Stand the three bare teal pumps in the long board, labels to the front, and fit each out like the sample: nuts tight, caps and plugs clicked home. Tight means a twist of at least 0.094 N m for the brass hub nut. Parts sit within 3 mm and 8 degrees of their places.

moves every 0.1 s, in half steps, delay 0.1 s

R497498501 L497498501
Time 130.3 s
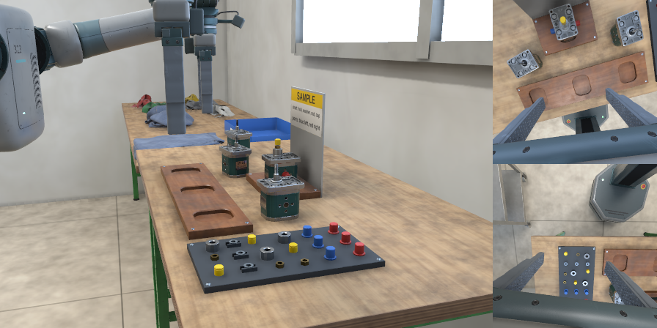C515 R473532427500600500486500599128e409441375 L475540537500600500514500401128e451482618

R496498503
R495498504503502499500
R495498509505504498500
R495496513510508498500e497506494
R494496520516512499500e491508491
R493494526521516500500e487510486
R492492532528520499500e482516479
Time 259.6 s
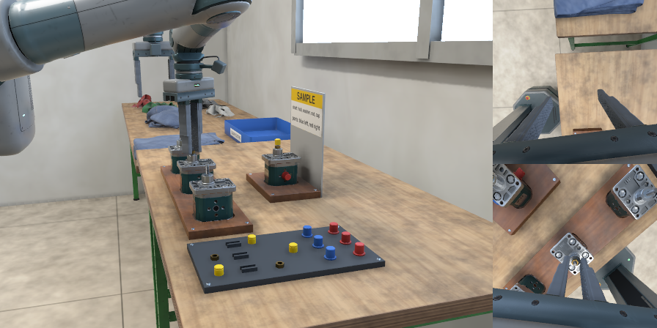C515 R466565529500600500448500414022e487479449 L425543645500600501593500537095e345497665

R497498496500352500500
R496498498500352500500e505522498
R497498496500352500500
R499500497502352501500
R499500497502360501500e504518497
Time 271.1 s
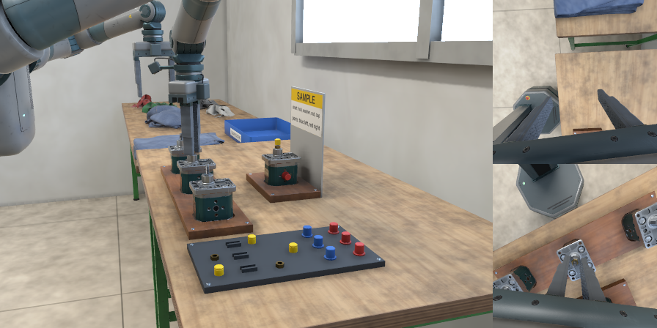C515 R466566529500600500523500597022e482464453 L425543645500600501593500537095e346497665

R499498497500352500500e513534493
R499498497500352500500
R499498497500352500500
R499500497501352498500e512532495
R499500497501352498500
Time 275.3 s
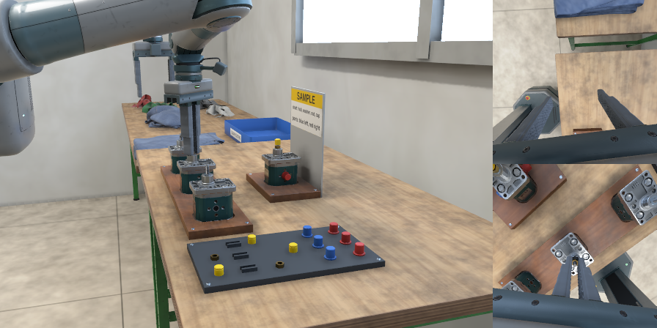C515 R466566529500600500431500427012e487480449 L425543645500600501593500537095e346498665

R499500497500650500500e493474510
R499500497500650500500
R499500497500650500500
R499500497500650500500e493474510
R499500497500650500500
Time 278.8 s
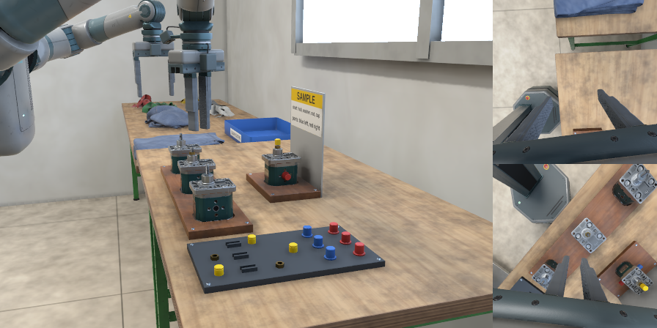C515 R474550512500600500563500578025e477455434 L425543645500600501593500537095e346497665

R557542365500464500500
R557542365498464499500
R558542363498464499500
R558542363498464499500e475556380
R557542363498464499500e468556384
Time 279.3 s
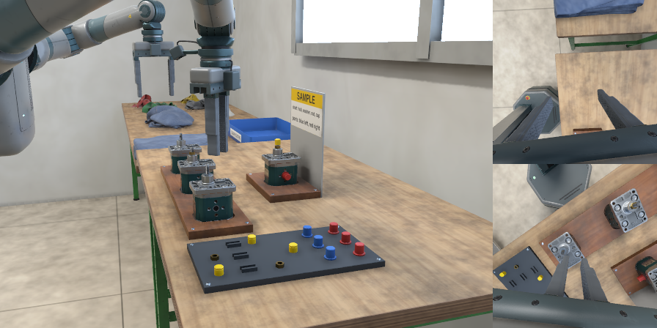C515 R486558486499600500542500591025e476465407 L425543645500600501593500537095e345498665

R558542363501464498500e461554389
R557542365500464500500e459552397
R558542363498464499500e457554405
R558542363498464499500e455550413
R558542363498464499500e454548419
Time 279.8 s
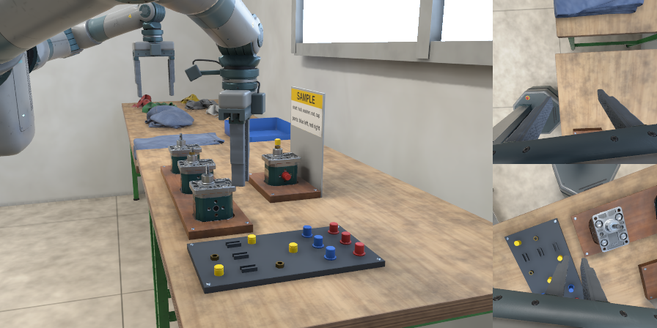C515 R497566460499600500518500598025e468476385 L425543645500600501593500537095e345497665

R560542364499464497500e456548429
R557542367499462497500e457544436
R552548376498464499500
R545552393498466499500e472554458
R531554424498472499500
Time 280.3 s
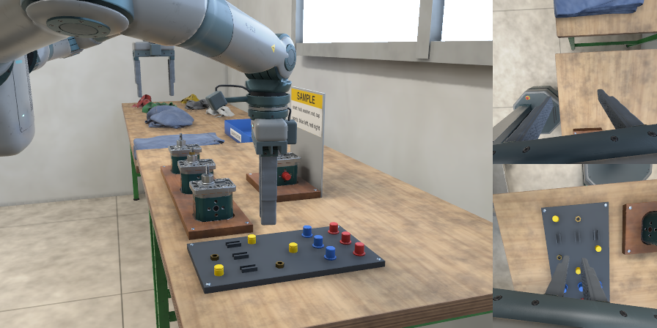C515 R509575434499600500493500600025e459485370 L425543645500600501593500537095e345498665

R518552453498478499500
R508536477
R502518492
R501504498501498498500
hold
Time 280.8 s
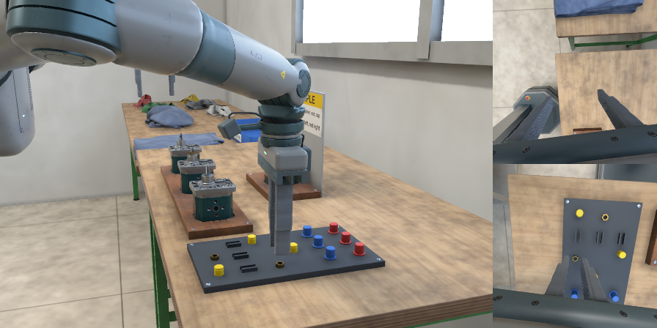C515 R512583427499600500482500598025e457492366 L425543645500600501593500537095e345498665

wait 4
R497498501
hold
hold
R499506502
R499516502
R499524502
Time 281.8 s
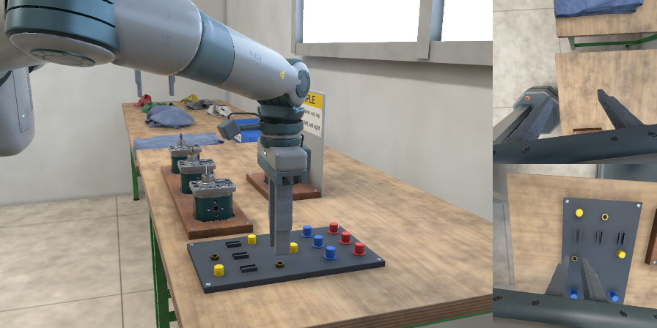C515 R512583427500600500482500598025e457492366 L425543645500600501593500537095e345498665

R498530499
R498530499
R498528499
hold
hold
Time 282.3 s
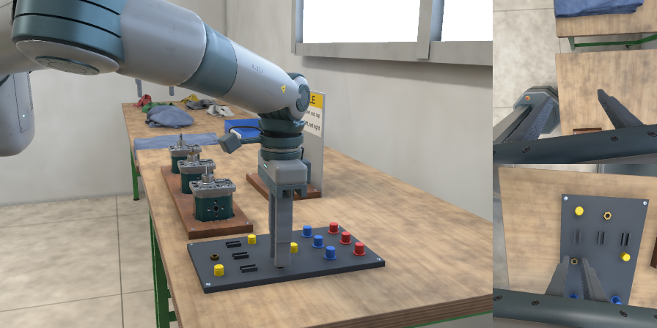C515 R512590427500600500482500598025e458495367 L425543645500600501593500537095e345498665

R498502499
hold
hold
R498498499500500500475
hold
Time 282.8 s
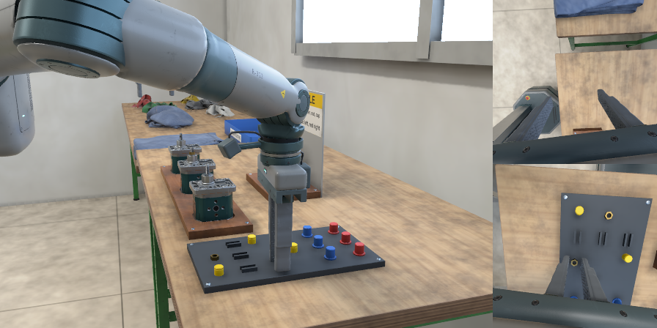C515 R512590427500600500482500598019e458495367 L425543645500600501593500537095e345498665

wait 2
R498492499
R498480499
R498458499501494498500
R498432499500488500500
R495404504500478500500e492464498
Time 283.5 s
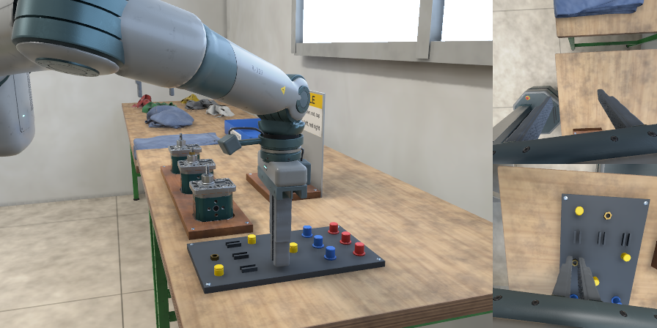C515 R513588427500600500481500598012e458494367 L425543645500600501593500537095e345498665

R493380514500468500500e493456501
R483380541500462500500e502450513
R467400575500458500500e520454531
R455432607497458501500e539458550
R445460629499458502500e551462566
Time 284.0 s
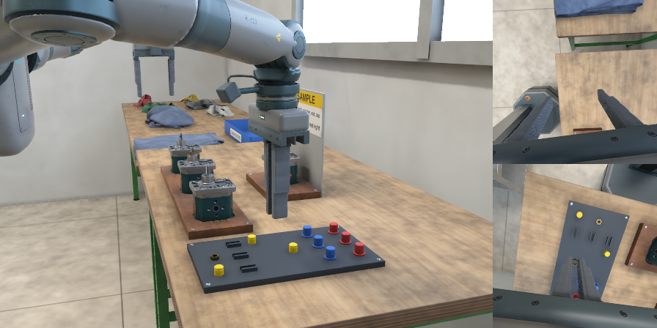C515 R511568432501600501462500592012e456487367 L425543644500600501593500537095e345498665

R442476639500460500500e558466578
R439486642502460501500e559466585
R439486642502462501500
R439486642502462501500
R439488642502462501500
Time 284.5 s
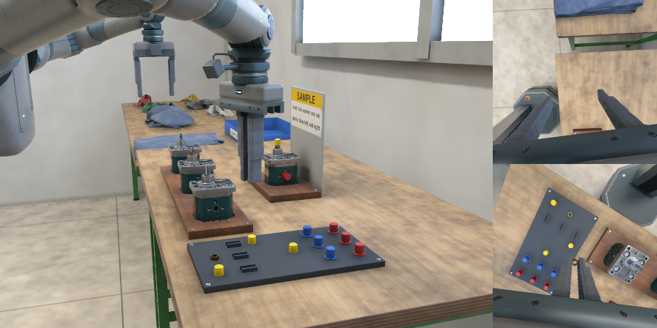C515 R500562459500600500438501578012e467479382 L425543645499600501593500537095e346498665

R438490644502462501500
R440490645502462501500e554476626
R440488645502462501500e548474632
R439488642502462501500e542476640
R439488642502462501500
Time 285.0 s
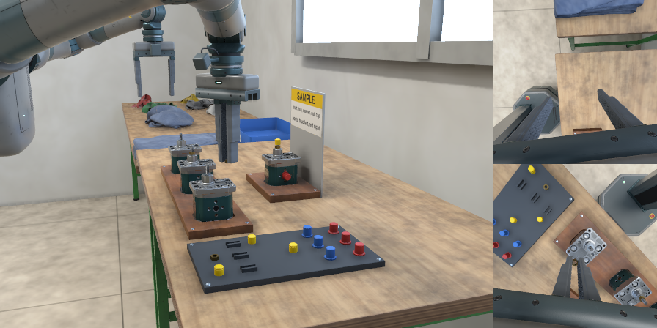C515 R489560487500600500420500560012e478474405 L425543645500600501593500537095e345498665

R439488642502462501500
R439488642503462499500
R441488643503462499500e515492648
R439488642503462499500e507492650
R440486640500462500500e499494651
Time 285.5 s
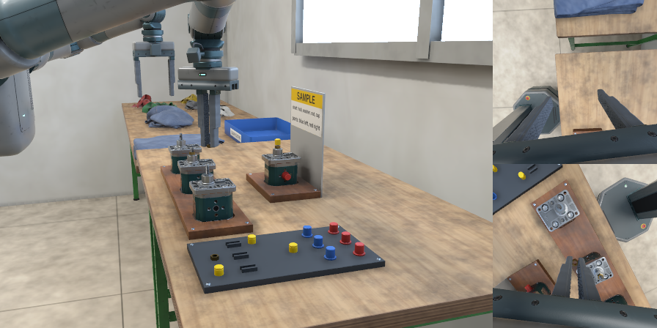C515 R477558516500600500407500537012e484471433 L425543645500600501593500537095e345498665

R440488640500462500500e491498649
R440488640502462501500
R439488642503462499500
R441488643503462499500
R441488643503462499500e462514645
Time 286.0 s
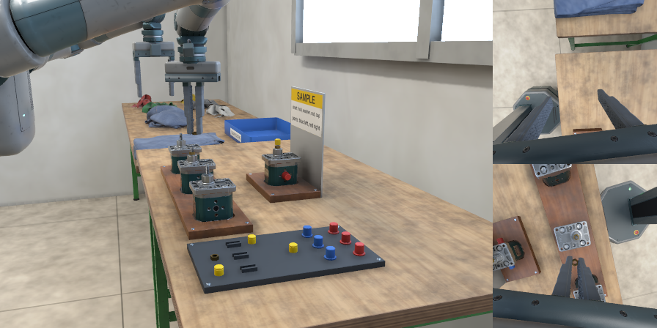C515 R466556544500600499401500512012e482470462 L425543645500600501593500537095e346498665

R442492637503462499500e457516638
R444500629503462499500e454522630
R455514603503466499500e462528602
R470530566503472499500
R485532533502482501500
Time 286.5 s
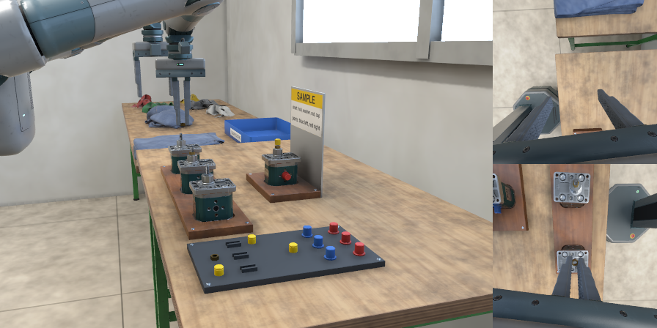C515 R455555571500600500401500486012e475474489 L425543645500600501593500537095e346497665

R494522511
R497510501500496500500
hold
hold
hold
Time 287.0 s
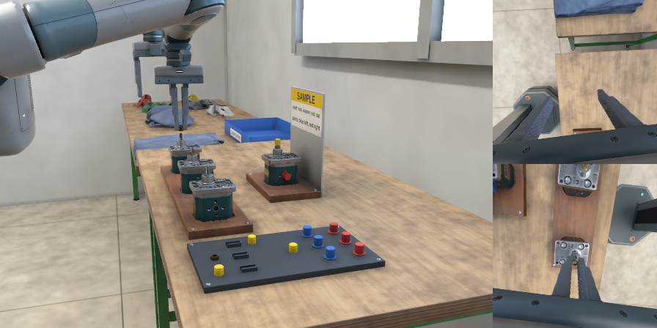C515 R454560575500600500402500478012e473477493 L425543645500600501593500537095e346497665

hold
R499498497
hold
R500498496
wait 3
R498500495
R498504495
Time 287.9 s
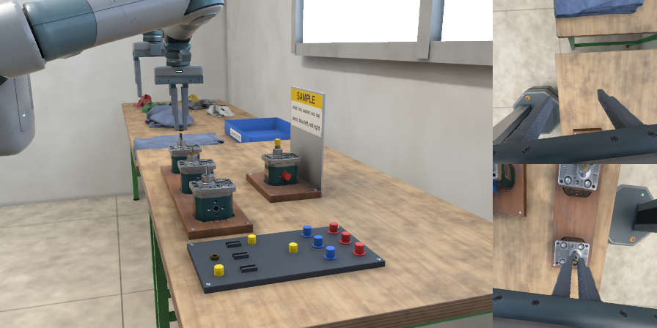C515 R454560575500600500402500478012e473477493 L425543645500600501593500537095e346497665

R498510495
R498514495
hold
hold
R499502497
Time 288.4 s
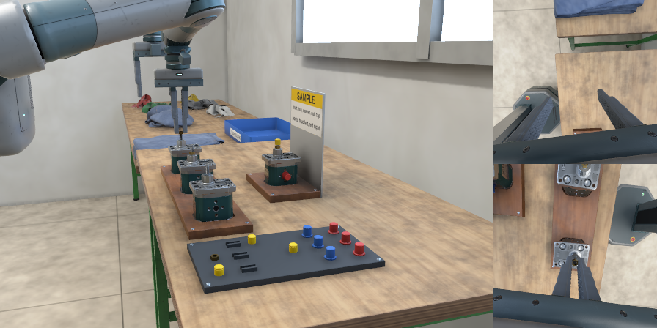C515 R454562575500600500402500478012e474478493 L425543645500600501593500537095e346497665

hold
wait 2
R499504497
R499510497
R499514497
R497512496
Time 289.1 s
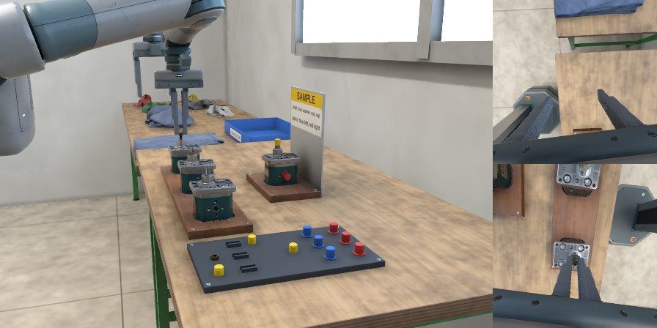C515 R454563575500600500402500478012e474479493 L425543645500600501593500537095e346497665

R497508496
hold
hold
hold
hold
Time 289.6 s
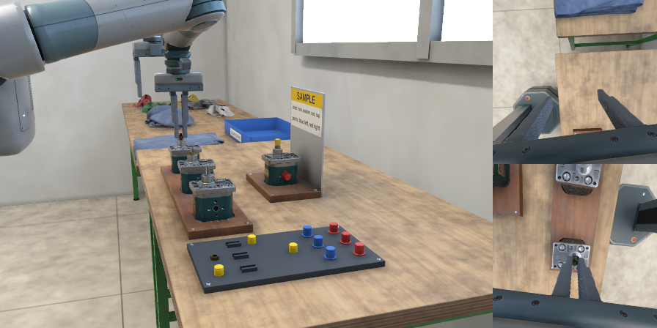C515 R454565575500600500402500478012e474480493 L425543645500600501593500537095e346497665

R499498497500500500513 L497496496500500500460
L497496496500500500460
L499498497500500500460
L499498497500500500470
hold
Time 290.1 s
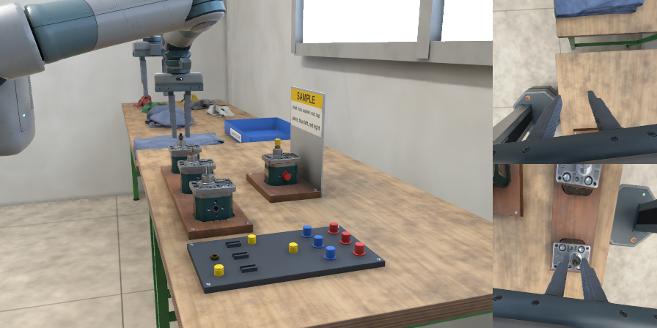C515 R454565575500600500402500478025e474480494 L425543645500600501593500537043e346497665

hold
R498486495503498499500 L499498493500496500500
R499464493503492499500 L502498488500488500500
R504442475502484501500 L506500476500476500500
R510428447500474500500 L511502467501466498500
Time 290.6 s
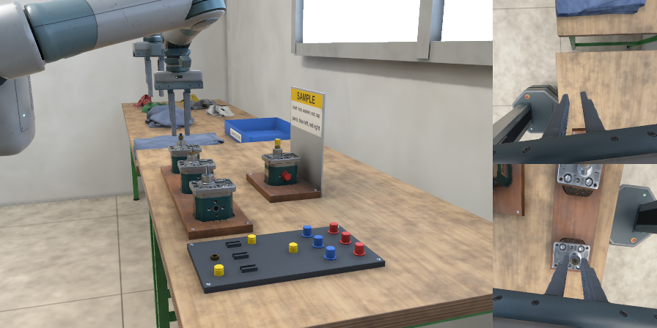C515 R454562574500600500403500476025e474479493 L425543644499600500592500540025e346497665

R518436415500470500500e526462421 L514504460501456498500
R525458384500466500500e535470394 L517504455500452500500
R528482366500468500500 L516504452500448500500
R531496356500468500500 L516506452500448500500
R531504351498470499500 L516506452500448500500
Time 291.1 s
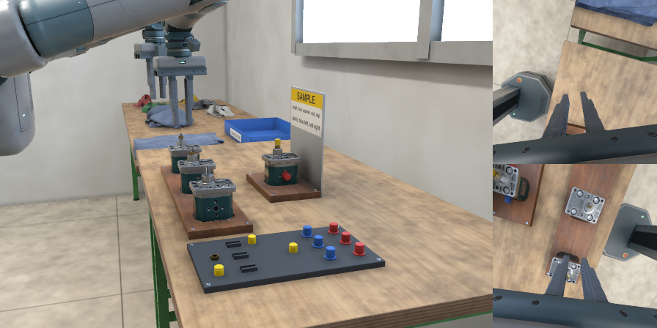C515 R458553556500600501410501457025e480473477 L428545637500600501576500565025e351497665

R531506351498470499500e531510360 L516506452500448500500
R531506351497470501500e523510358 L515504454500446500500
R531506351499468502500e516512355 L515504454500446500500e534486495
R531506351499468502500 L516506452500448500500
R531506351500468500500 L518506453500448500500
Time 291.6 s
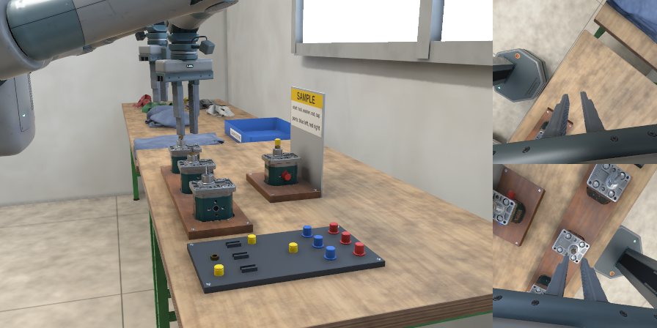C515 R465554527500600501421501439025e485474448 L432546628499600501548500588025e357495665

R531506351498470499500 L518506453500448500500
R531506351498470499500 L518504453500446500500
R530506353498470499500e472522347 L516504452501446498500
R530506353500470500500e461524346 L515506454501446498500
R531506351498470499500e453526349 L515506454501448498500
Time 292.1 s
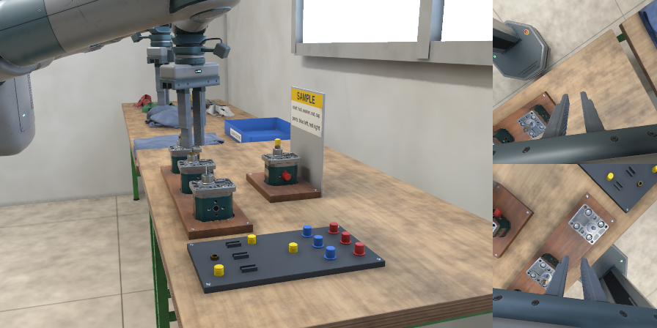C515 R471556499500600501436501423025e484479417 L435548619499600500513500599025e365493664

R529506350497470501500e444530349 L517506455498448499500
R531506351497468501500e436532355 L518506453498448499500
R531506351499468502500e426532362 L518506453500448500500
R531506351500468500500 L516506452500448500500
R530506353500470500500 L516504452500446500500
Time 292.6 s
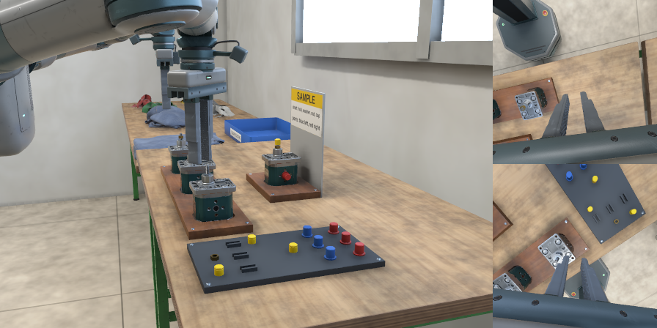C515 R477557470499600501453500412025e472484387 L439549610499600500478500598025e372492663

R530508353498470499500 L515504454500446500500
R532510354498468499500 L517506455500446500500e546486486
R528532366498466499500 L517506455500448500500
R523564388498464499500 L517506455500448500500
R515594420498464499500 L517506455500448500500
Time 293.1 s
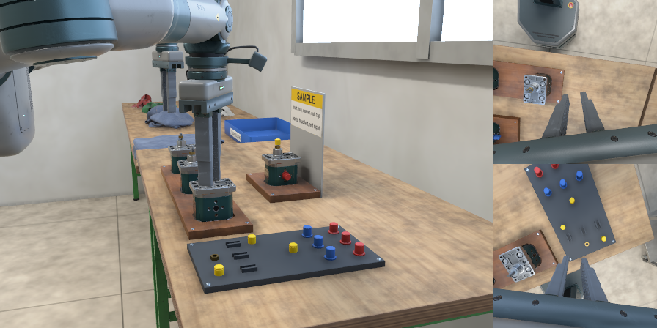C515 R484561442499600501473501404025e454492364 L443551601499600500445500583025e381490660

R508610455498468499500e478540477 L516506457500446500500
R501606480499474497500e496528495 L516506457501446498500
R498586495499480497500e503522499 L516506457501448498500
R498558499 L516506457501448498500
R497530501 L516506457498448499500
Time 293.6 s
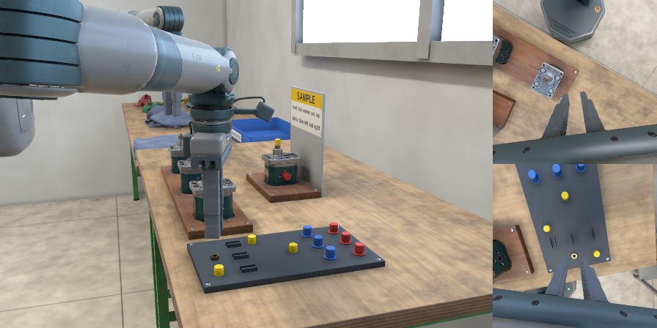C515 R485580434499600500492500400025e448500358 L446552592499600500419499558025e390488657

R497512501500496500500 L516506457498446499500
R497502501 L517506455498446499500
L516506457500448500500
L514506456500448500500e546486472
L514508456500448500500
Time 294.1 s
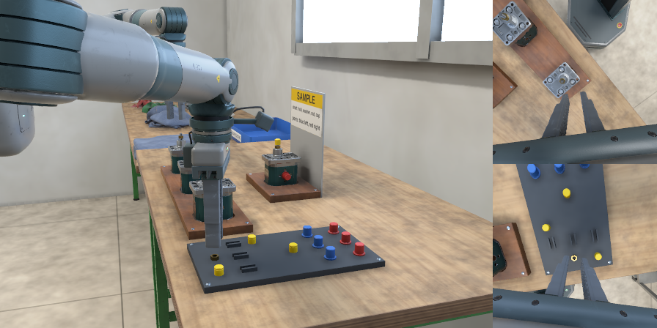C515 R485583434499600500495500400025e449501358 L450553584500600500403500526025e399486653

L514508456500446500500
L514510460500448500500
L511514470500450500500
L507516479500458500500
L502516488498468499500
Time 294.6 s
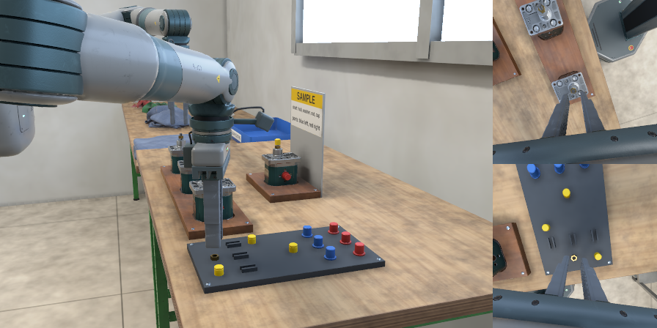C515 R485583434499600500495500400025e449501358 L453556575499600500401499488025e408484647

L500512496498478499500
L498508499
hold
hold
hold
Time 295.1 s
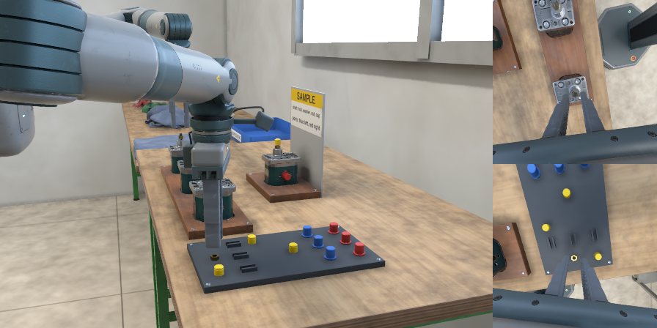C515 R485583434499600500495500400025e449501358 L454558575500600499402499478025e408485647

hold
hold
hold
R496498503 L495500504
R495498504
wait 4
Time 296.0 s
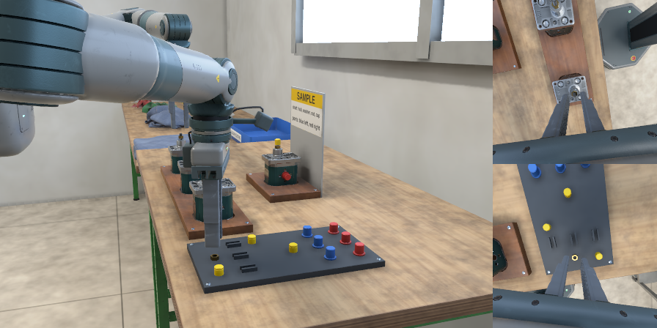C515 R485583434499600500495500400025e449501359 L453558575500600499402499478025e408485647

R499508502 L498506499501500498500
R499516502501502498500 L501514498
R499526502 L499522497503500499500
R498530499 L498526499
R498532499 L498526499
R498528499 L497524501
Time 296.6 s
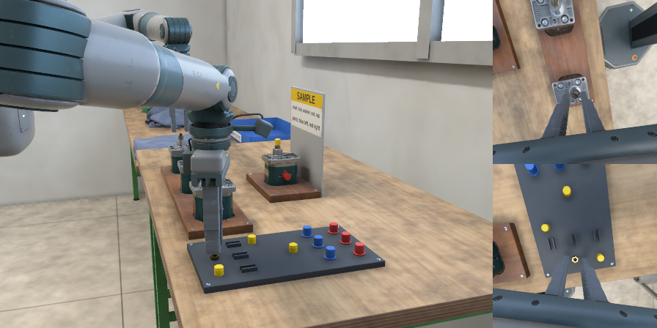C515 R485586434500600501494501400025e449503359 L454561575500600500402500478025e409487647

R497520501 L497518501
hold
hold
hold
hold
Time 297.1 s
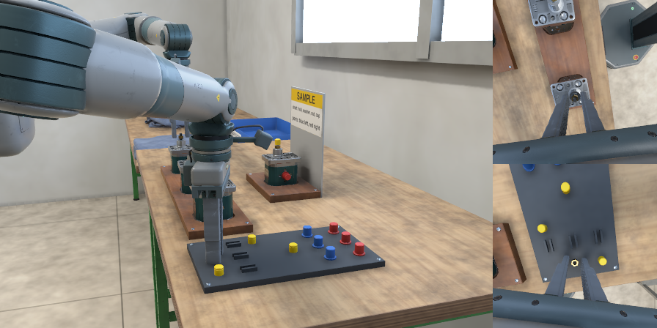C515 R485591434500600501494501400025e449504359 L454565575500600501402500478025e409489647

R497498501500500500475
hold
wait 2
R497490501
R497478501
R499466502498494499500
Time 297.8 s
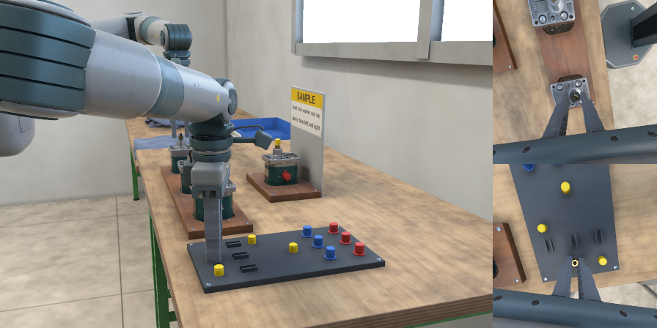C515 R485590434500600501494501400012e449504359 L454565575500600501402500478025e409489647

R498458504498484499500
R497452514498472499500
R494450528500462500500
R493450544500456500500
R491452556500452500500e541472538
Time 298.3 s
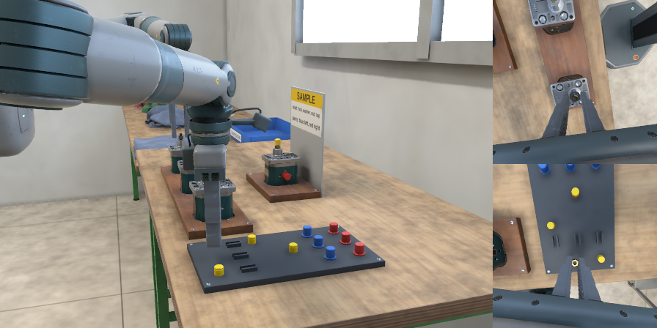C515 R485583436500600500506500400012e450502360 L454565575500600501402500478025e409489647

R489456564500450500500
R490458567500450500500
R489458569500450500500
R488458570500450500500
R488458570502450501500
